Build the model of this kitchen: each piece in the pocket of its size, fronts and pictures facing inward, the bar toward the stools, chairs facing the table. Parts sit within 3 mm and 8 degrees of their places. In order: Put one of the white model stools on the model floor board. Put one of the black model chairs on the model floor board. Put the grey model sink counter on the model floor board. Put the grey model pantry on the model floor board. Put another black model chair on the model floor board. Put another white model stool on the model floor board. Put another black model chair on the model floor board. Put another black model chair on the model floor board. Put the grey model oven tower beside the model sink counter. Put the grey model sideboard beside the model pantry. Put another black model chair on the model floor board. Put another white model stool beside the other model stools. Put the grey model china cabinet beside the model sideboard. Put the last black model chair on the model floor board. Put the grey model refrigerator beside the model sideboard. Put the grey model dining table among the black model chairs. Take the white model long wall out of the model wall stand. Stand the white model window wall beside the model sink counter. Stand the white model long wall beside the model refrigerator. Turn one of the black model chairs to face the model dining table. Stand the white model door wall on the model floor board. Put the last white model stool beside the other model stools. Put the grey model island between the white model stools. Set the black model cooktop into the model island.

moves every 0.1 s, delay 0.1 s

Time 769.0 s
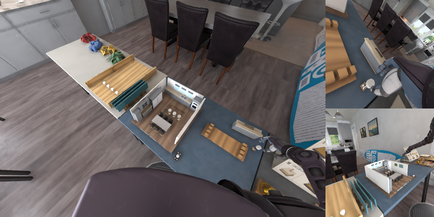C558 R644662285500600500517500599035t513516605i520564606m505564605r491534555l482533550e604589216 E510558

hold
R498499501500501500500
hold
R498500500500500500500
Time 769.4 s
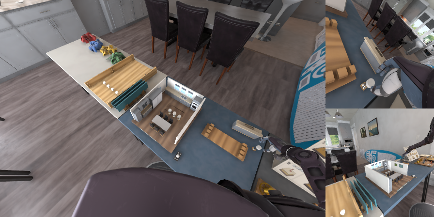C558 R644662285500600500517500598035t513516605i520564606m505564605r491534555l482533550e604590216 E510558

R499501500500497500500
R499503500500493500500
R498507500500491500500
R498512499500491500500
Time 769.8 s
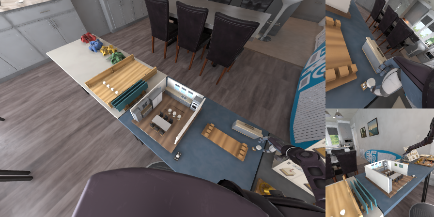C558 R644663285500600500511500599035t513516605i520564606m505564605r491534555l482533550e604591217 E510558

R498515500500493500500
R499514500
R499510500
R499504500
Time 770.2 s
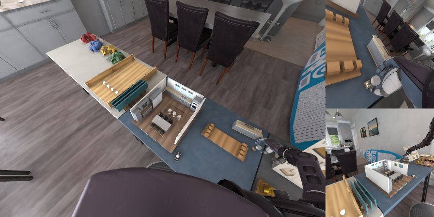C558 R644669285499600500503500600035t513516605i520564606m505564605r491534555l482533550e601595223 E510558

hold
hold
Rt500506500i500488500m500488500
hold
Rt500506500i500494500m500494500
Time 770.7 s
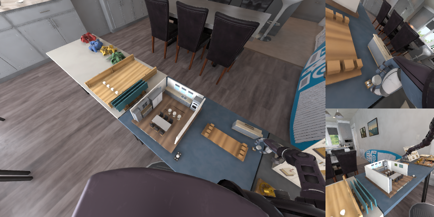C558 R644670285500600500503500600028t513518605i520558606m505558606r491534555l482533550e601596224 E510558

Rt500506500i500496500m500496500
Rt500503499i499497499m500498499
Rt500508498i499493498m500494498r500500499l500500499
Rt501513496i499492497m500492496r500500497l500500498
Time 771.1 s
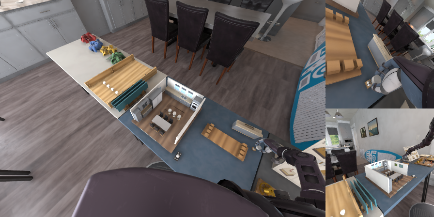C558 R644670285500600500503500600019t513521605i520553606m505554606r491534555l482533550e601596224 E510558

Rt501516496
R497493500t502516495i499492498m499492497l501500498
R495480501r500500498l501500498
R488469502r500500498
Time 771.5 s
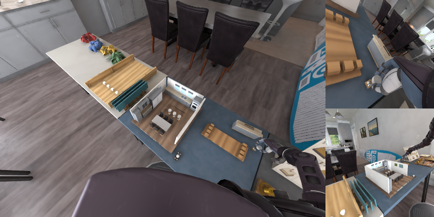C558 R644668285500600500503500600017t513523604i521552605m505552605r492534553l482533547e601596222 E510558

R477463504t501515496r500500498l500500498
R465464507500501500500
R455469510i498491497r500500498l500500498
R447474513
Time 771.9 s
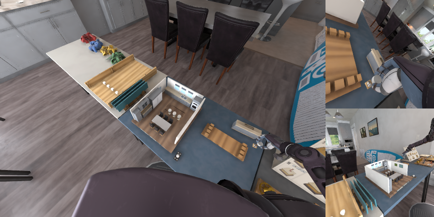C558 R633653287501600500504500600017t513523604i521552606m505552605r492534550l482533545e606584211 E510558

R442478514500501501500e502489492
R441480515r500501498l500501499e494509493
R443481516500502501500
R444481518500502501500
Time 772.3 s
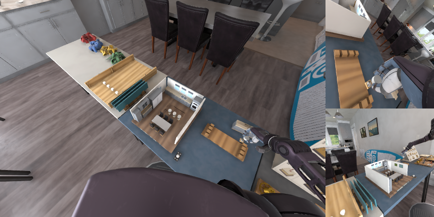C558 R610644293501600500505500600017t513522604i520552605m504552605r492534548l482534544e607578207 E510558

R444481519
R444480521500501500500
R446481522500502500500
R446481523
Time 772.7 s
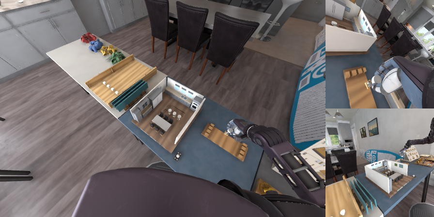C558 R586636301501600500508500600017t513522604i520552605m504552605r492534548l482534544e603589212 E510558

R446480525501501501500e492519544
R451481524e498506548
R459484521500501501500e500498546
R462486519e507483549
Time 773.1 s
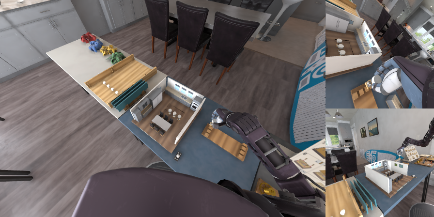C558 R565628311500600501510499600017t513522604i520552605m504552605r492534548l482534544e600598229 E510558

R464487519e514464555
R467488519500501501500e513453557
R469488519e505451556
R465486521499501501500e494451559
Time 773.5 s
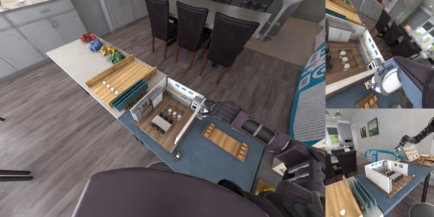C558 R550623319500600501511499599017t513522604i520552605m504552605r492534548l482534544e603586253 E510558

R459484526499501500500e481451564
R454481531500501500500e469455562
R453480534500501500500e461459555
R453482534500502500500e457463547
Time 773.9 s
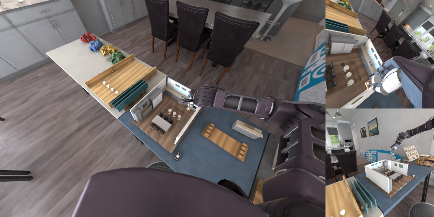C558 R533616331500600500513500599017t513522604i520552605m504552605r492534548l482534544e595567279 E510558

R456486532e454466539
R460493530e458479529
R467504525501501500500e464497520
R473516520
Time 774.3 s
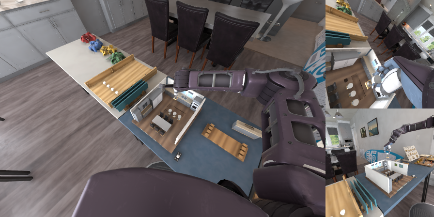C558 R516612345500600500515500599017t513522604i520552605m504552605r492534548l482534544e577554296 E510558

R477528517
R481538515500500501500
R485547511
R489554507m501494498r500501499l500501499e478534500
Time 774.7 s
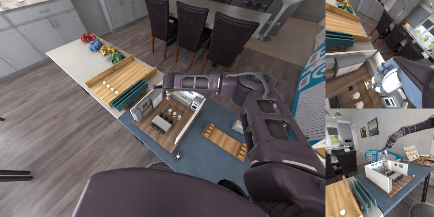C558 R507625352499600500516500599017t513522604i520552605m504552605r492534548l482534544e564561301 E510558

R493559504501500500500e481534496
R496559501e481536494
R498557499e482535491
R499549498
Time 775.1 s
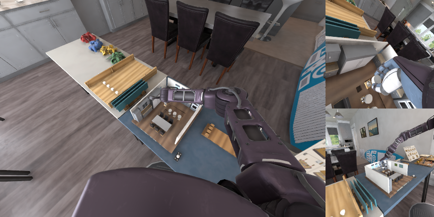C558 R504649354499600500517500599017t513522604i521552605m506552606r492535547l482535543e555575300 E510558

R500536498
R501523497
hold
R500503498
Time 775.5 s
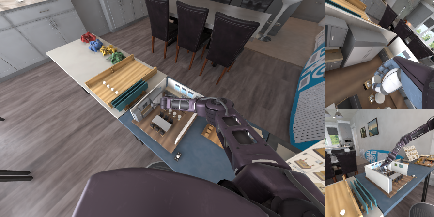C558 R504662354499600500516500599017t512522604i521552605m506552606r492535547l482535543e549584297 E510558

hold
hold
hold
R499500499500502499500
R499501500499504499500
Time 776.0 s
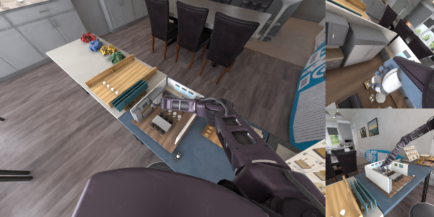C558 R504663354499600500517500599017t512522604i521552605m506552606r492535547l482535543e549585296 E510558

R499503500499503499500
R499505499
R499504499
R500503500
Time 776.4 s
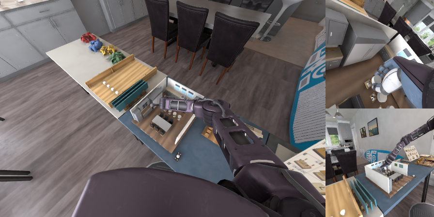C558 R504664354501600499520500598017t512522604i521552605m506552606r492535547l482535543e547586296 E510558

R500503500
R500504500
hold
hold
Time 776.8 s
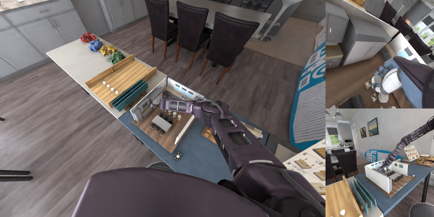C558 R504666355501600499520501598017t512522604i521552605m506552606r492535547l482535543e546587296 E510558

hold
R500501499t501508499i499496499m500496499
R499502499t501500500i500499500m500499500
R499502499t500498500i500502500m500502500
Rt500496500i500504500m500504500
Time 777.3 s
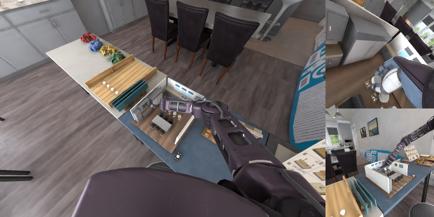C558 R504666355501600499520500598018t513521605i521552606m506553606r492535547l482535543e546588295 E510558

Rt500494499i500510499m500510499r500500501l500500501
Rr500499505l501497503
Rt500499500i499505500m499505500r500499504l500499504
Ri499502500l501498503
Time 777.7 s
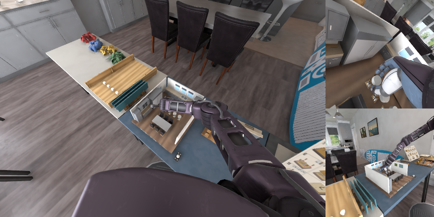C558 R504667355501600499520500598032t513516604i521560605m506561605r492535548l482534544e546588295 E510558

Rr500500502l500500504
hold
Rr500500502
Rr500500502l500500502
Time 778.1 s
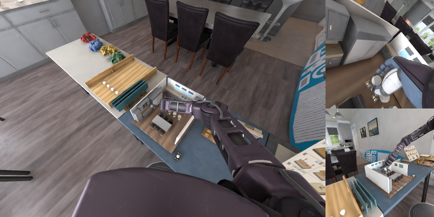C558 R505667354501600499520500598033t513517605i520562605m505562606r492534552l482533548e546588295 E510558

hold
Rr500500502
Rt500499500m500501500
R499491499t500487500i500513501m500513500
R499477499t500480500i500520501m500520500e511485507
R501461499i500517500e518475510
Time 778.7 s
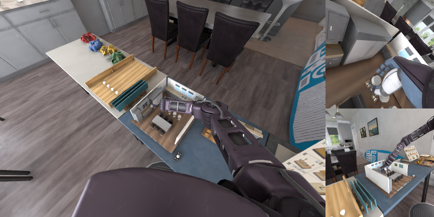C558 R504665354501600499520500598038t513514605i520565605m505565606r492534555l482533550e547587296 E510558

R504449498e523468511
R509447497500501500500e526468508
R515453495501502500500e527472504
R522462492501502500500
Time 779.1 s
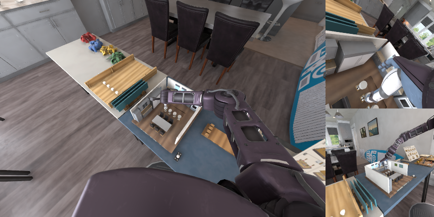C558 R507646354501600500521500598072t513497605i520582606m505582606r492534555l482533550e556575299 E510558

R528471490501502499500
R536480488501503499500
R544488485502503500500e541488484
R552494483502504499500e545489478
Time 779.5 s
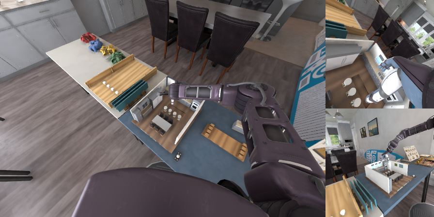C558 R519633350501600503524497597073t513497605i520582606m505582606r492534555l482533550e570567297 E510558

R555498482502505499500e543494474
R557500482502505499500e543495469
R557501482503504499500e542494465
R557500481503504499500
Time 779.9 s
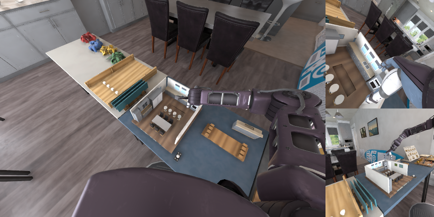C558 R542632343502600506530493595073t513497605i520582606m505582606r492534555l482533550e589564286 E510558

R557500481503505499500
R556500482503505499500
R557501482502505498500e527494459
R557501482502504498500e523491460
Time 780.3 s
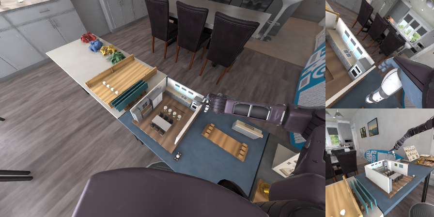C558 R567632336504599511536489593073t513497605i520582606m505582606r492534555l482533550e604562269 E510558

R557500482503504498500e520492459
R557500482503505499500e516495460
R557500481503505499500e513495461
R558501481503505498500e510494465
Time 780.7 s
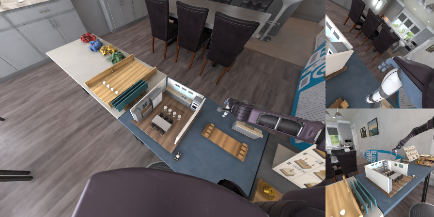C558 R592632329507599514542484590073t513497605i520582606m505582606r492534555l482533550e612559252 E510558

R557501482503504498500
R555501483503504499500
R552504484502505499500
R548511485502504498500
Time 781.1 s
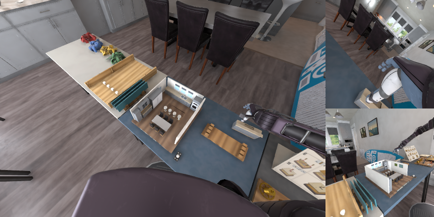C558 R616633321509598518547480586073t513497605i520582606m505582606r492534555l482533550e615557239 E510558

R544521487502503498500
R535532489502503499500
R524541493501503499500
R513541496
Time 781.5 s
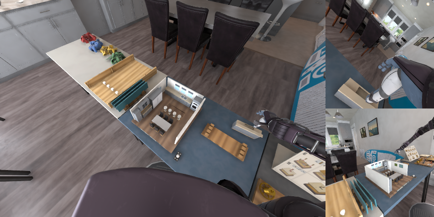C558 R635642316512597520551477583073t513497605i520582606m505582606r492534555l482533550e615560237 E510558

R505535498
R500522499e494515509
R499509499e497506506
hold
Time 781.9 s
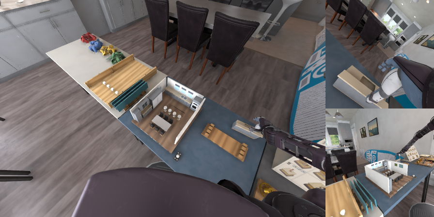C558 R640657314513597520552477582073t513497605i520582606m505582606r492534555l482533550e612570242 E510558

hold
hold
hold
R498509502
R497519503
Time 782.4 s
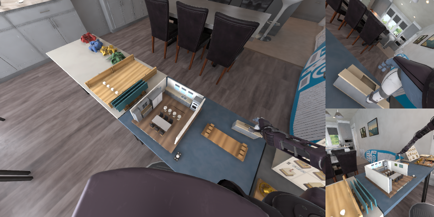C558 R640657314513597520552476582073t513497605i520582606m505582606r492534555l482533550e612570242 E510558

R497525502501499500500
R499526500
R499523499
R499516500
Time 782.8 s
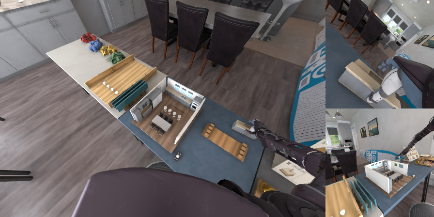C558 R639667315512597521551476582073t513497605i520582606m505582606r492534555l482533550e608579245 E510558

R498508499
hold
hold
hold
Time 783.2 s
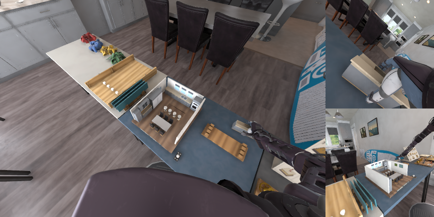C558 R639671315513597521551476582073t513497605i520582606m505582606r492534554l482533550e607584246 E510558

Rt500505500i500495500m500495500
Rt500512500i500489500m500489500
Ri500489500m500489500
Rt500510500i500489500m500489500
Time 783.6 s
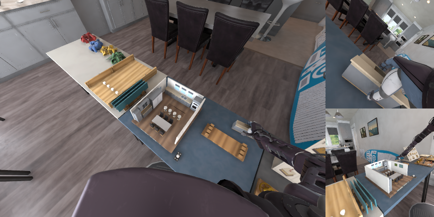C558 R640671315513597521551476582058t513504605i520574606m505575606r492534554l482533550e606584246 E510558

Rt500510500i500490500m500489500
Rt500503500i500499500m500498499
Rt501512498i500495499m500495498r500499500l500500498
Rt501522495i499491498m500491497r500500498l501500498
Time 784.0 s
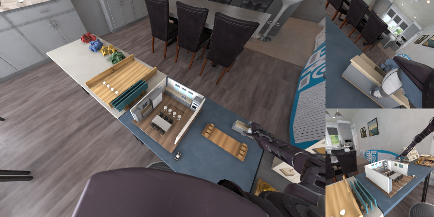C558 R640671315513597521551476582043t513511605i520567606m505567605r492534554l482533550e606584246 E510558

R499498501t502527494i499488498m500488497
R499485501r500500498l501500498
R498468502t502528493i499486498m500486497r500500498
R496451501r500500498l500500498e519456490
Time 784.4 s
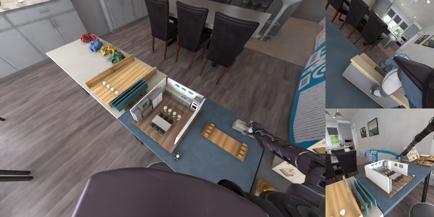C558 R639668315513597521551476582039t513513605i520565605m505565605r492534552l483533548e607582245 E510558

R492440501r500500498l500500498
R489439502500501500500r499500498
R485445504
R478449507r500501498l500501498
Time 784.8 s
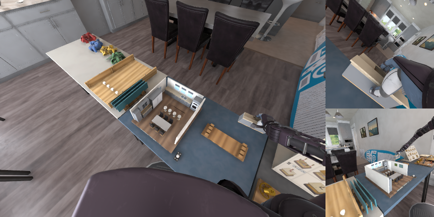C558 R636644316513597521552475582039t513513605i520565605m506565605r492534549l482533546e614563239 E510558

R471455509t502526493i499487497m499487496
R466467511499500500500
R461478513500501500500t501525494r500501499l500501499
R453488517500501500500i499488498m500488497
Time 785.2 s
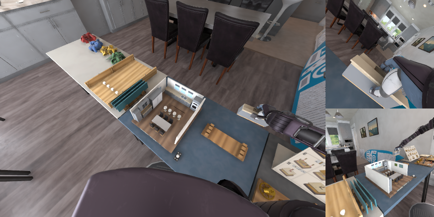C558 R624628320514597520552476582039t513513605i520565605m505565605r492535548l482534544e616556235 E510558

R445494519500501500500t502526493m500487496l500501499e495502532
R441498521500501500500
R439498521500501500500
R439499520500502500500
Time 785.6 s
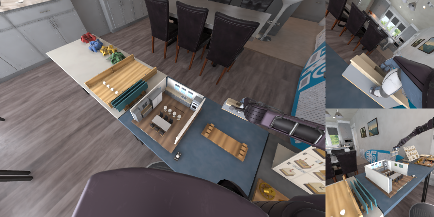C558 R601626328514597520554475581039t513513605i520565605m506565605r492536547l482535543e614557246 E510558

R439499520e480508548
R439499520500501500500t501525494m499488497e475508549
R439499521500501500500e469504551
R439499520500501501500e458485559
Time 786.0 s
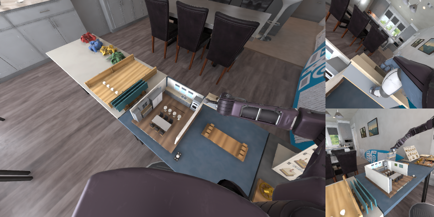C558 R576626337514597520556475579039t513513604i520565605m505565605r492536547l482535543e605561266 E510558

R439499520500501501500e445467564
R441497520500502499500e437465558
R441498520t502524495e436477546
R444501518500501500500e442491534
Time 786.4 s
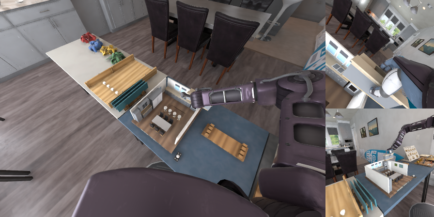C558 R551626346515597520558475578039t513513604i520565605m505565605r492536547l482535543e584551291 E510558

R450506515e448502524
R457516512500501500500
R464524511
R473533508
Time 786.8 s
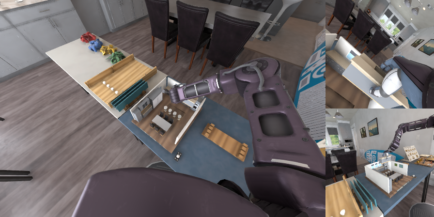C558 R531631353515597519559475577039t513513605i520565605m505565605r492536547l482535543e561552302 E510558

R482539505500500500500t501526494e474533501
R489538502e479530498
R494533500e486526496
R498532499e491528494
